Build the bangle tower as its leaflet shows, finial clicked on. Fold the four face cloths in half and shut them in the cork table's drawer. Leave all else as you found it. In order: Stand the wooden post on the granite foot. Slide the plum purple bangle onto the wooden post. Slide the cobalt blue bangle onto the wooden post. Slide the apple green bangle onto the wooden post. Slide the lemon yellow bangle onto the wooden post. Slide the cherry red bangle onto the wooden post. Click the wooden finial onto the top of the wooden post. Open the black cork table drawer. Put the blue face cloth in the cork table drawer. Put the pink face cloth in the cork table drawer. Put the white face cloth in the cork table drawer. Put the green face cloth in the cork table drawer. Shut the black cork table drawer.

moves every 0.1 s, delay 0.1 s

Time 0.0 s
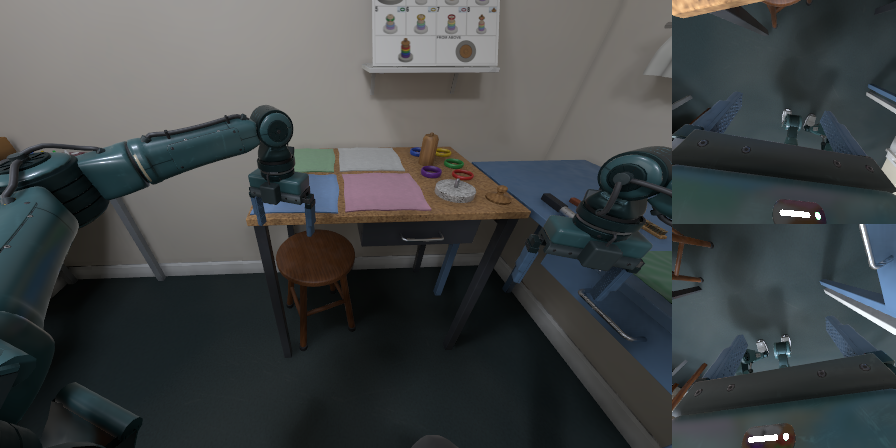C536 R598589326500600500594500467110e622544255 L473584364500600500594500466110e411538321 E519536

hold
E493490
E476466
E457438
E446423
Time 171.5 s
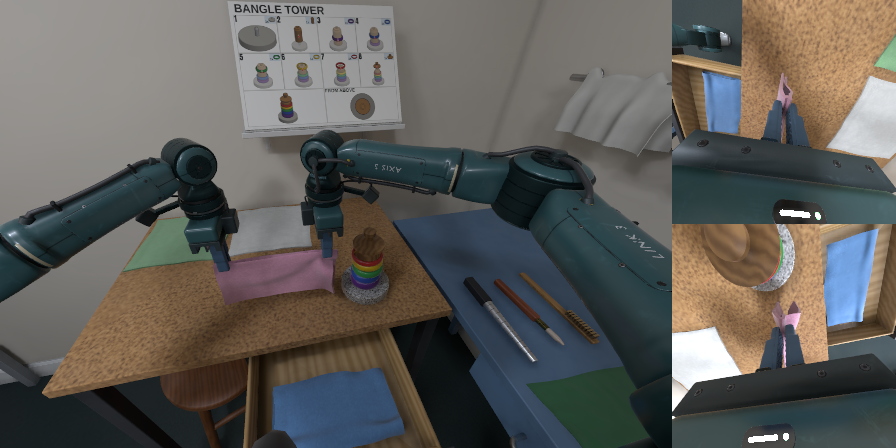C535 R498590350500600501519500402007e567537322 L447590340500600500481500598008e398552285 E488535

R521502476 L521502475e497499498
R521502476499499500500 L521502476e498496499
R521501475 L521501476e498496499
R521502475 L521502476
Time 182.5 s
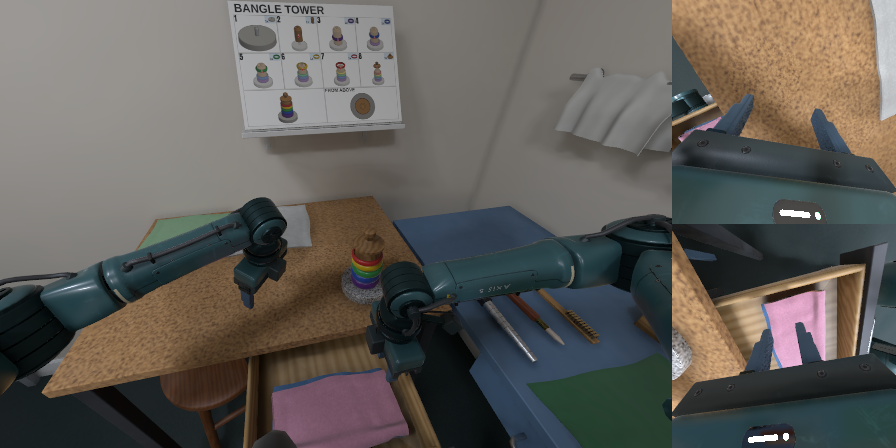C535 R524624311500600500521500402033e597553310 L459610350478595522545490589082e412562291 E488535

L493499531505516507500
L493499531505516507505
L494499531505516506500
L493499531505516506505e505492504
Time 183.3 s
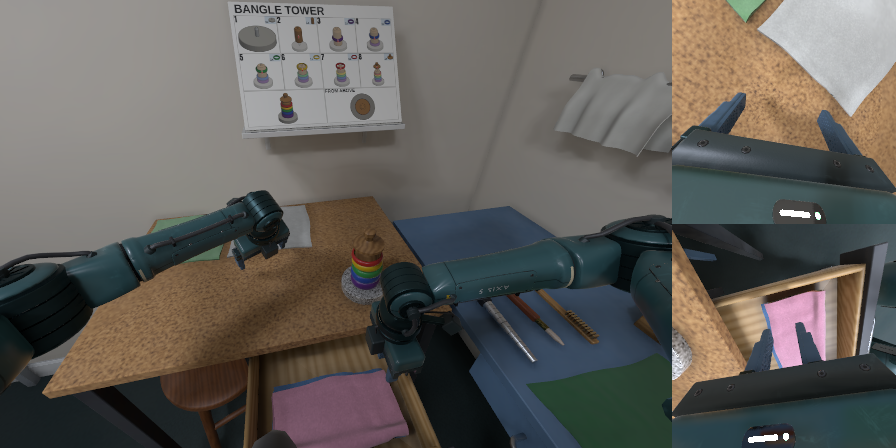C535 R524624311500600500521500402033e597553310 L453609377477586546582492557102e418558294 E488535

L495503531505516506500
L494504532506516506503
L494509532506516506500
L495514530506515505500
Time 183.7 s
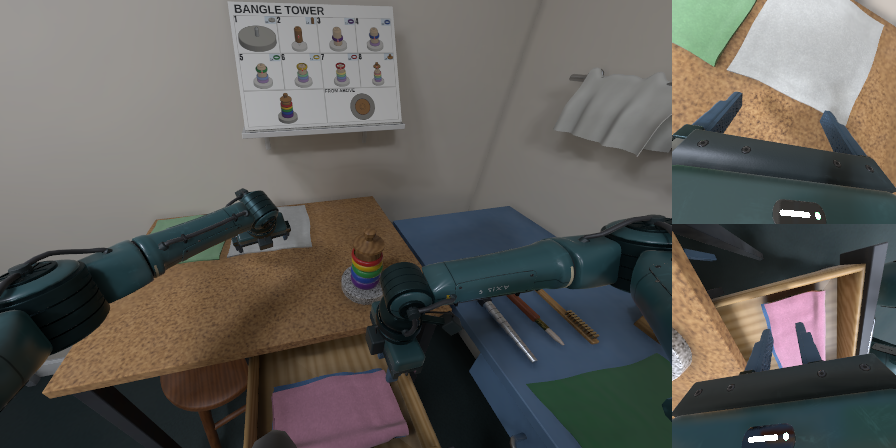C535 R524624311500600500521500402033e597553310 L450610390480580557593497536110e423559295 E488535

L496520525505512503500
L497522518504508501500
L499519512503505500500
L500513508502503500500
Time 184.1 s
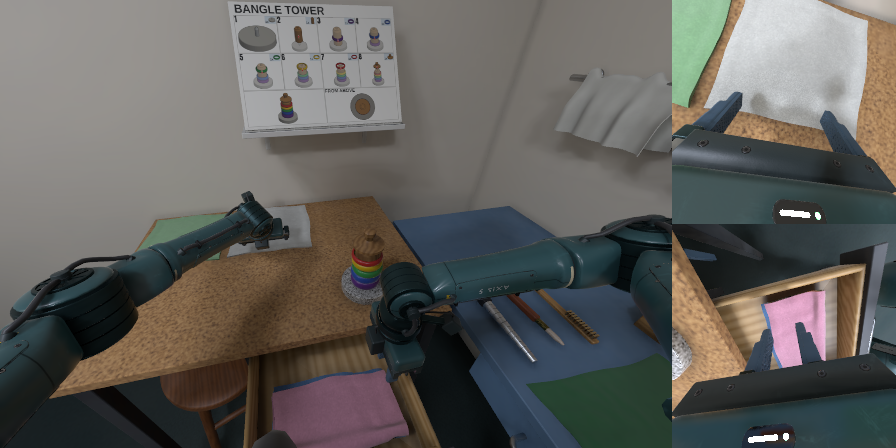C535 R524624311500600500521500402033e597553310 L449618400487575565598500520110e430563296 E488535

L500508504
hold
hold
hold
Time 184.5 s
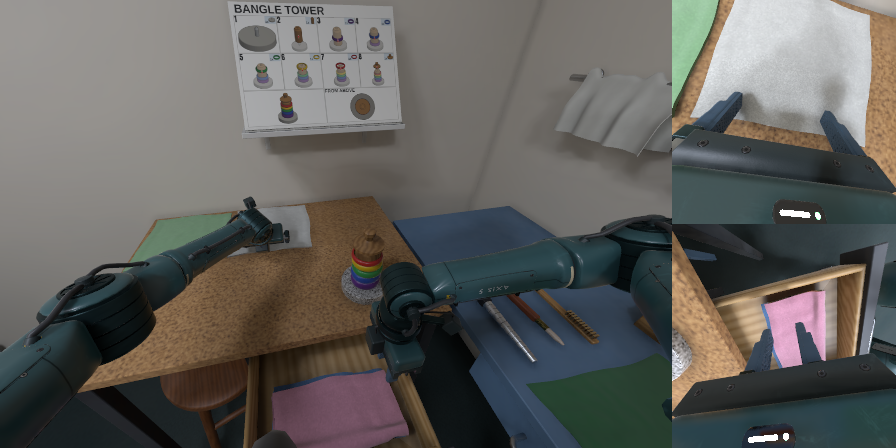C535 R524624311500600500521500402033e597553310 L449621402488574566598499519110e432564296 E488535

L499502500
L499504502
L500506503
L500504502
L499504500
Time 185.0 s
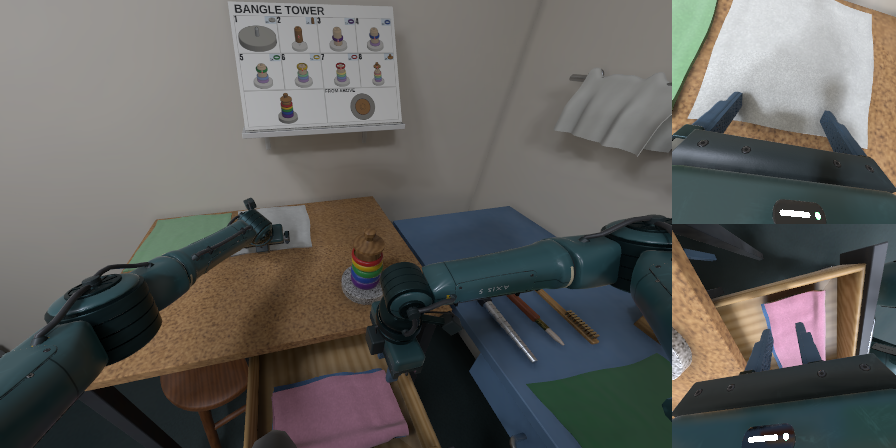C535 R524624311500600500521500402033e597553310 L449622403488574566598499519110e434565296 E488535

hold
hold
hold
hold
L500503500
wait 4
L500503498
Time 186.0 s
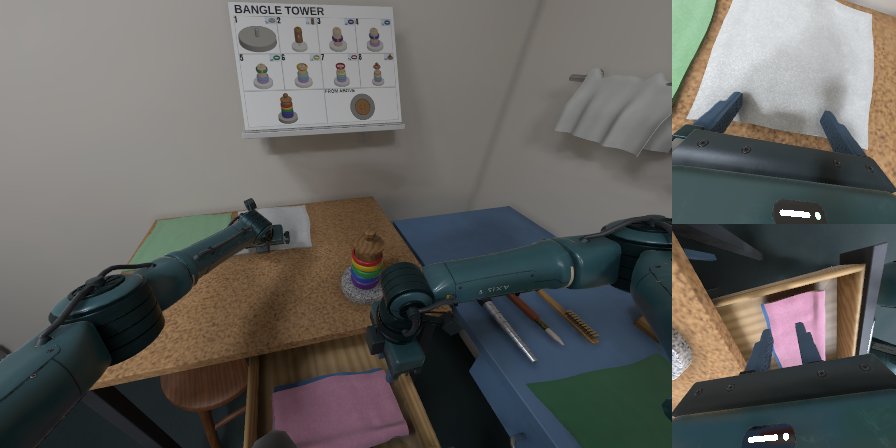C535 R524624311500600500521500402033e597553310 L449623403488574566598499519110e434565296 E488535

L500503495
L501503489
L502503483
L503504481
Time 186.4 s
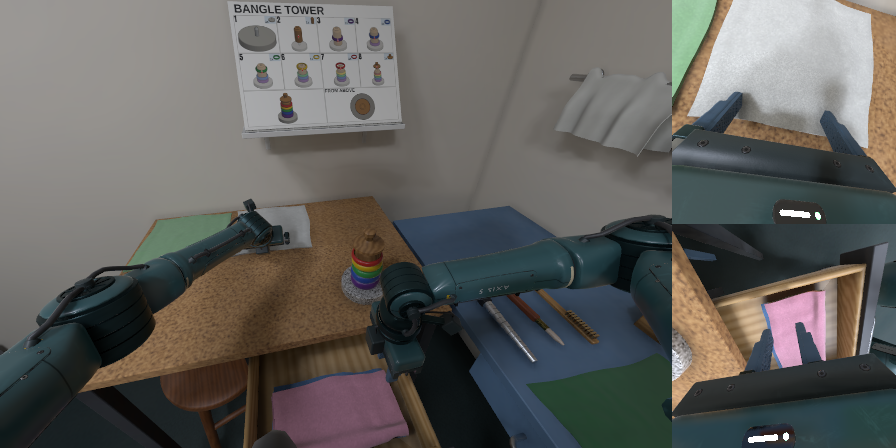C535 R524624311500600500521500402033e597553310 L449622400488574566598499519110e427566294 E488535

L503504480
L503504479
L503504479
L503504479
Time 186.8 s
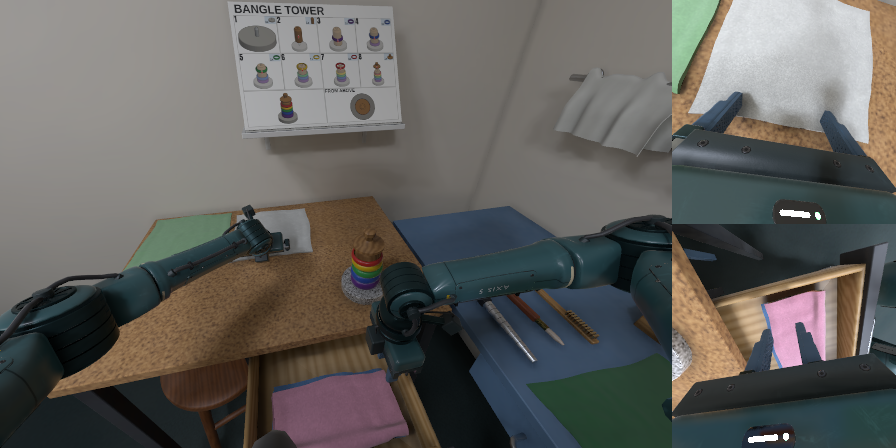C535 R524624311500600500521500402033e597553310 L450623392488574567598499519110e418567292 E488535

L503504479
L503504479
L504504479499500500500
L503504479
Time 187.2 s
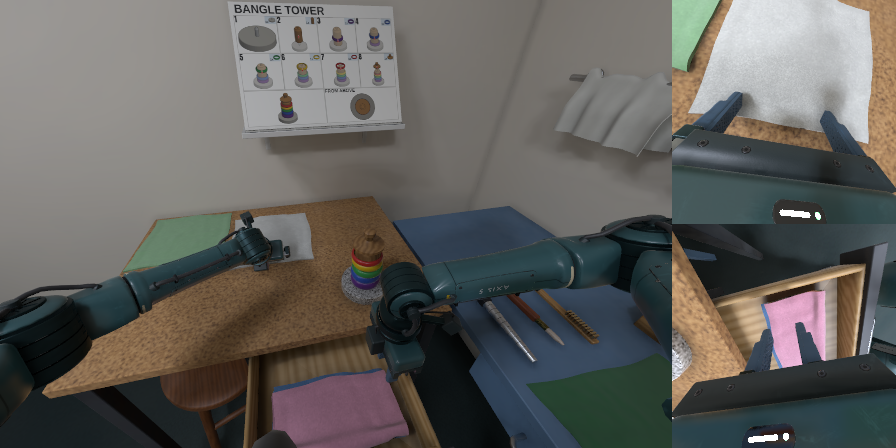C535 R524624311500600500521500402033e597553310 L451623385488573567598499519110e412568289 E488535

L503504478
L503504478
L503504479
L503504479
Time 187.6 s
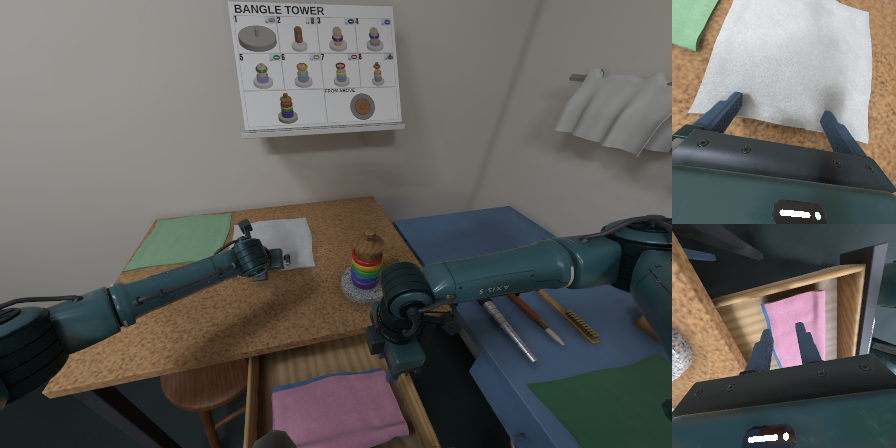C535 R524624311500600500521500402033e597553310 L453623377488573567598499519110e407569286 E488535

L504504479
L504504478
L503504478
L503504478
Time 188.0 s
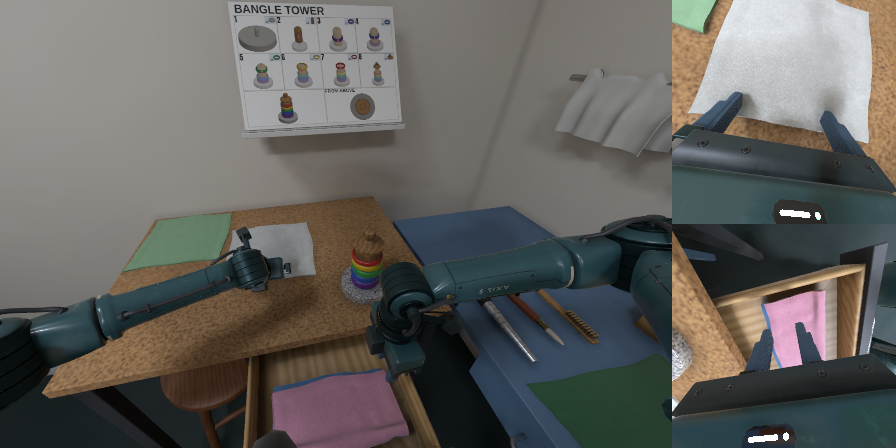C535 R524624311500600500521500402033e597553310 L454623369488573567598499519110e404571283 E488535

L503504479
L504504479
L503504478
L503504478
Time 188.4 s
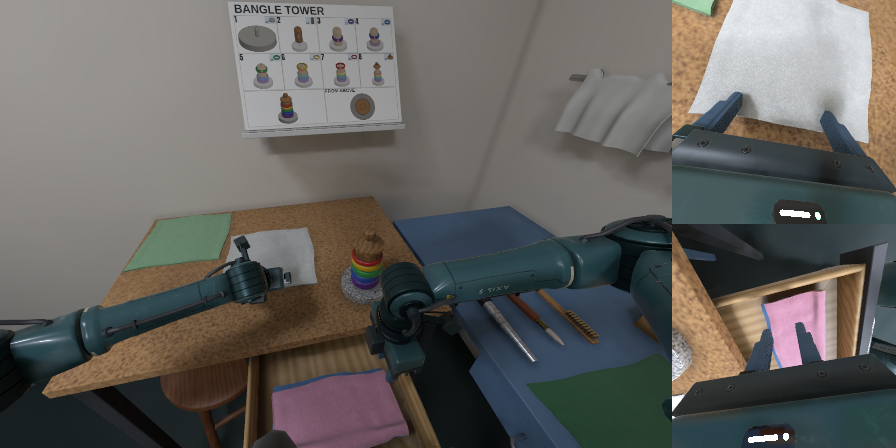C535 R524624311500600500521500402033e597553310 L455623361488573567598499519110e401572280 E488535

L503504478
L503504478
L503504478
L504504478
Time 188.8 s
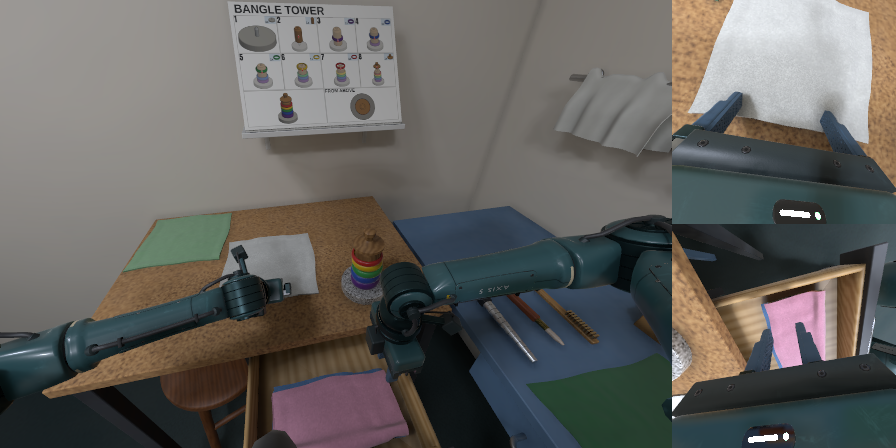C535 R524624311500600500521500402033e597553310 L457623353488573567598499519110e398573278 E488535

L504504478
L504504478
L503504478
L503504478
